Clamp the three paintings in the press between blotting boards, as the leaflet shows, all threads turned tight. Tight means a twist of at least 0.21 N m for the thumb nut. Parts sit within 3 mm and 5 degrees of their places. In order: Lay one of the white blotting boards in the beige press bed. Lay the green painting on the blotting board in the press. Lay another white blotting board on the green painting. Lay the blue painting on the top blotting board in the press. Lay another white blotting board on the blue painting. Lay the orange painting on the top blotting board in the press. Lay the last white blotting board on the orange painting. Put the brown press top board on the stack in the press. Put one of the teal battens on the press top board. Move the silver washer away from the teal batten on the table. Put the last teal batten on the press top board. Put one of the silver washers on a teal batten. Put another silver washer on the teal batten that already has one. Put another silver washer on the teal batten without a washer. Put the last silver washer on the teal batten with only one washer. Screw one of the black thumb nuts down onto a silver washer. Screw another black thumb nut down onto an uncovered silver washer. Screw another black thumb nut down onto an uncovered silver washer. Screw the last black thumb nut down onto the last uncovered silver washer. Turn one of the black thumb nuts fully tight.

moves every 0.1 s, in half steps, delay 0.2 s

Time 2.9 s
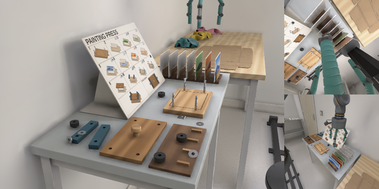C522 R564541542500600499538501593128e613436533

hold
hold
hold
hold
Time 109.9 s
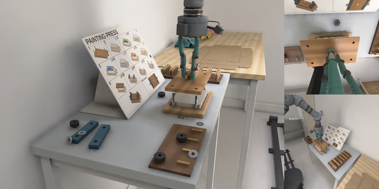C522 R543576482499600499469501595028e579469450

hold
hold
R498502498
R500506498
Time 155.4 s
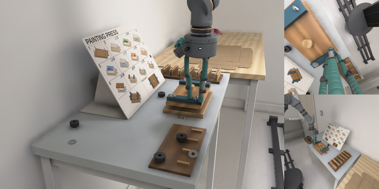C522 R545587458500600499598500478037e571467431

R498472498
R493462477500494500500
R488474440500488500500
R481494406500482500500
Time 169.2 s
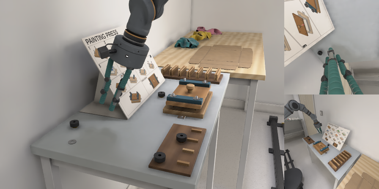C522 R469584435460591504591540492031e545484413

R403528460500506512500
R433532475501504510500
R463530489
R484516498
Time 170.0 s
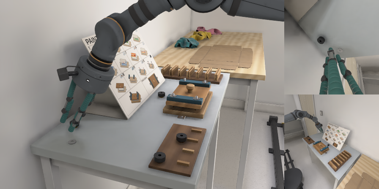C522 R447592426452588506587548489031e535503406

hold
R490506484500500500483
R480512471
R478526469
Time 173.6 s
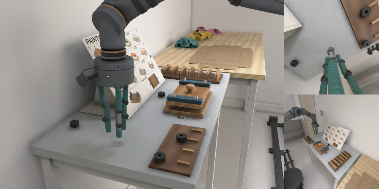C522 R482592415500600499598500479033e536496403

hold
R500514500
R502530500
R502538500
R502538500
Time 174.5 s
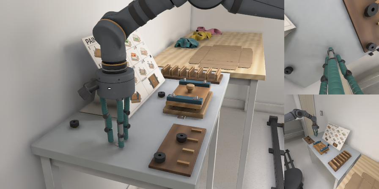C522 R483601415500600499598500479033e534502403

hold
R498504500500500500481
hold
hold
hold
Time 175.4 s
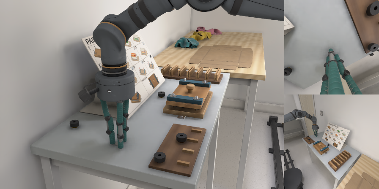C522 R482602415500600499598500479022e534502403

R502488502500500500504
R503464505
R517448527
R542450560
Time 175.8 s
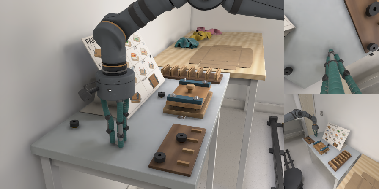C522 R482600415500600499598500479021e534502403

R560460591
R567466602
R568468604
R569470602
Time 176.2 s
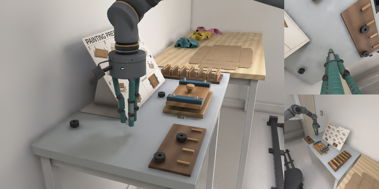C522 R493589432499600499598501479021e543488413

R569474602
R569476602
R568478604
R566482604
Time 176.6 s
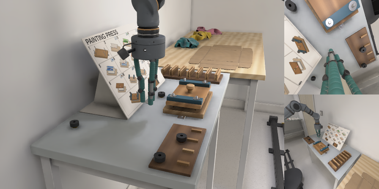C522 R508583454499600499598501479021e552481426

R568488606
R568490606
R570492607
R570494605
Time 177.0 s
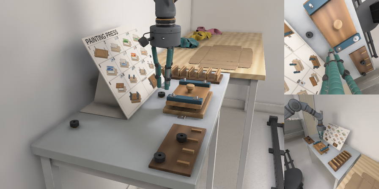C522 R521580473499600499598500479021e559479437

R568496604
R565498600
R551506582
R533520551
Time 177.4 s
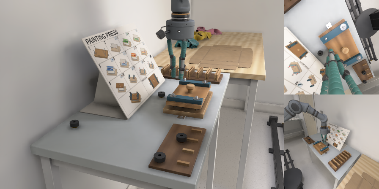C522 R537579498499600499598500479021e570482455

R515522524
R503512506
R500502500
hold
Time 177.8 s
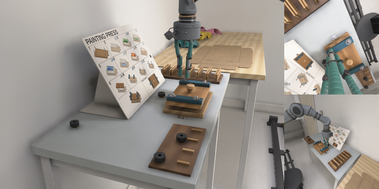C522 R542583506499600499598500479021e573486461

hold
R498504500
R500508500
R500510500
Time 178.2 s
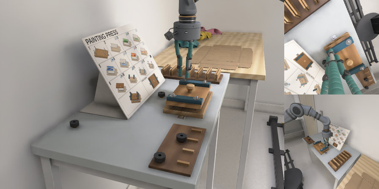C522 R542583506499600499598500479021e573486461

R500512500
R500512500
R500512500
R500516500
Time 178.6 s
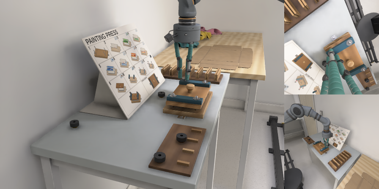C522 R542585505499600499598500479021e572487461

R500510500
R500504500
hold
hold
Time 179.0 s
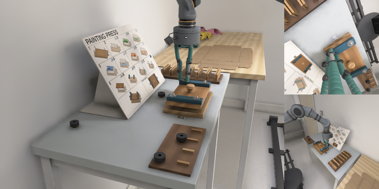C522 R542587505499600499598501479021e572488461

R500502500500500500520
hold
hold
hold
hold
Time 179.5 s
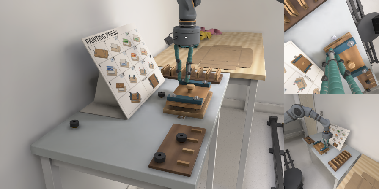C522 R542587506499600499598501479034e572488461

hold
R498494500500498500500
R496470499500496500500
R484460498500480500500
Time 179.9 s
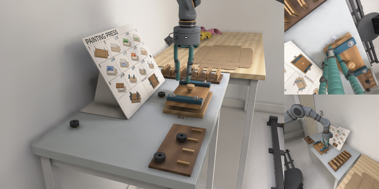C522 R542587505499600499598500479041e572487461

R463480493500444500500
R443508488500416500500
R431524486500404500500
R431526486500400500500
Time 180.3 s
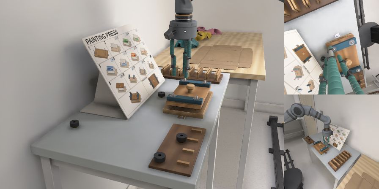C522 R535582504499600499599501516042e569488461

R435524487500402500500
R443524490500416502500
R459526492500442502500
R476524497502466502500
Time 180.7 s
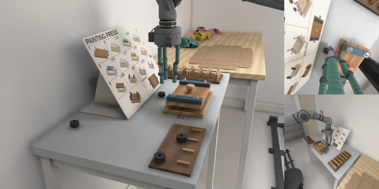C522 R521588501500600499566501575042e562500461

R490512499502484502500
hold
R500498502500500500500
R500500500
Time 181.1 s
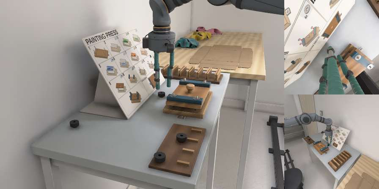C522 R518591501499600499553501585042e560504461

hold
R500502498500492500500
R500506498500472500500
R500516498500456500500
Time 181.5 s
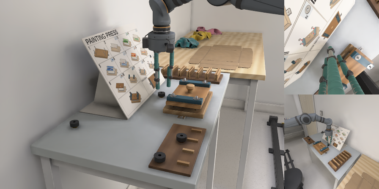C522 R518591501500600499551501586042e560504461

R500532498500454500500
R501542496500464500500
R500540498
R498530500
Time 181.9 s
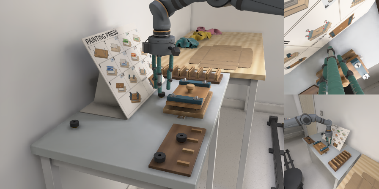C522 R519597500500600499523501597042e560506462

R498516500500500500500
hold
R500498500
hold
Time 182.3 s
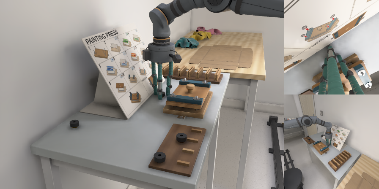C522 R518601500500600499521501598042e559509462

R500500500500500500475
hold
hold
hold
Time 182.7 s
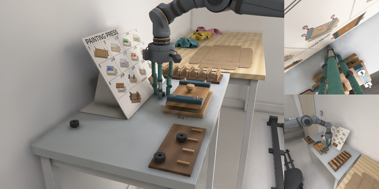C522 R518601500500600499521501598039e559509462

hold
hold
hold
hold
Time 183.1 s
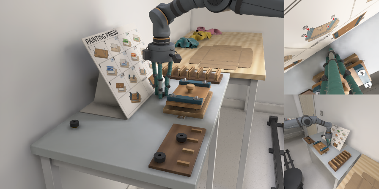C522 R518601500500600499521501598027e559509462

R500492500
R500470500
R504446501500492500500
R514430502500470500500
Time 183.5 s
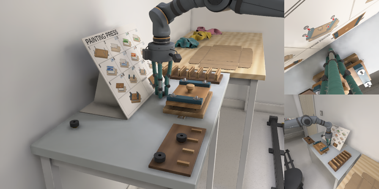C522 R518598500500600499521501598026e560507462

R525434506498446500500
R533456509498426500500
R539476509498412500500
R539484509500406500500
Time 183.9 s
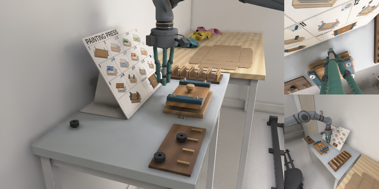C522 R523586501499600499485501599026e564497462

R539484507500406500500
R539486507500406498500
R541486510500406498500
R539486509500406500500
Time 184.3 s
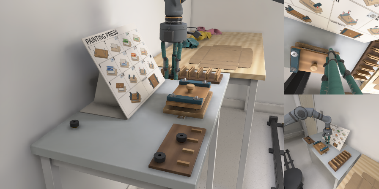C522 R531582503499600499425500566026e571489464

R539484509500406500500
R537484509500410500500
R531492506500424498500
R520510503500450498500
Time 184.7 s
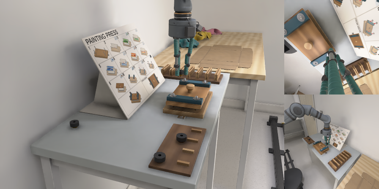C522 R539579505499600499400499503026e578484465

R510522501500474500500
R502516500500490500500
hold
R500500500500500500500
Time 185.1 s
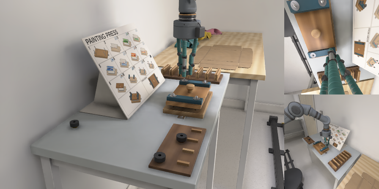C522 R542582505499600499402499479026e580484466

hold
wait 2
R502504500
R500510500
R500514500
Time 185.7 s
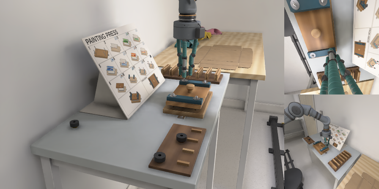C522 R542582505499600499402499479026e580484467

R500512500500508500500
R500506500500548500500
R500500500500592500500
R500500502500612500500
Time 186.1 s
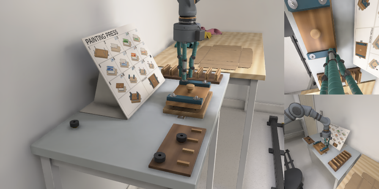C522 R542584505500600499401499485026e579485467

R500500502500616500500
R500500502500618500500
R500502502500618500500
R500502502500618500500
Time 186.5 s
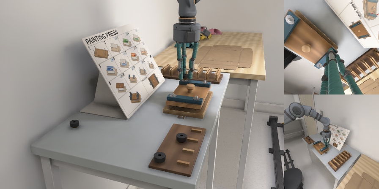C522 R542584505499600499421500562026e578485466

R502502502500618500500
R502502502500618500500
R502502502500618500500
R502502500500618500500
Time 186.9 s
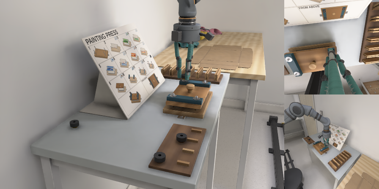C522 R542584505499600499497501600026e576484465

R502502500500618500500
R502502500500618500500
R502502500500616500500
R502502500500618500500
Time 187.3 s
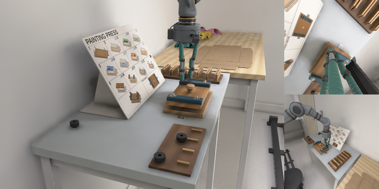C522 R542584506499600499567501574026e575484464

R502502500500618502500
R502502500500618502500
R502502500500618500500
R502502500498618500500
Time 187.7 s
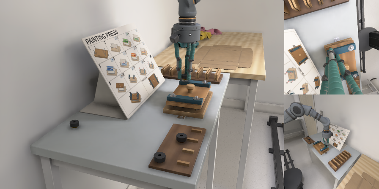C522 R542584506499600500599501486026e574485462

R500502500500616502500
R500502498500616500500
R500502500500618500500
R500502500500618500500
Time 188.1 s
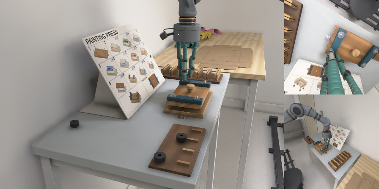C522 R542584506499600499554500416026e572486461

R500502500500618500500
R500502500500618500500
R500502500500618502500
R500502500500618502500
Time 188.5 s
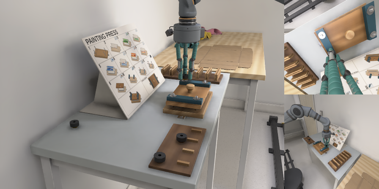C522 R542584505499600499470499405026e571489459

R500502500500610500500
R500500500500568500500
R500500500500524500500
hold
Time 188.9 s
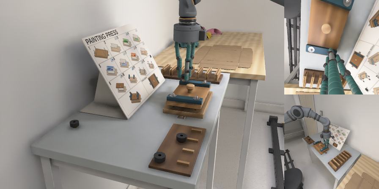C522 R542584505499600500410499456026e571490457

hold
R500500500500452500510
R500500502500404500507
R500500502500382500500
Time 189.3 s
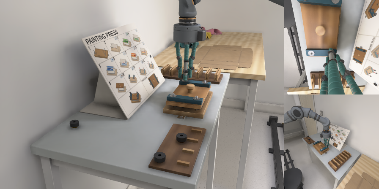C522 R542584505499600500410499456026e571490458

R500500500500382500500
R498500498500382500500
R500500498500382500500
R500500500500382500500
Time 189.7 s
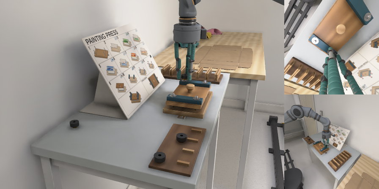C522 R542585506499600500473499404034e572488459

R500500502500382500500
R500500500500382500500
R500500500500382500500
R500500500500382500500
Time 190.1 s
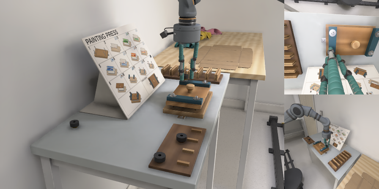C522 R542585506499600500557500418034e573486461

R500500500498382500500
R500500500498382500500
R500500500500382502500
R500500500500382502500
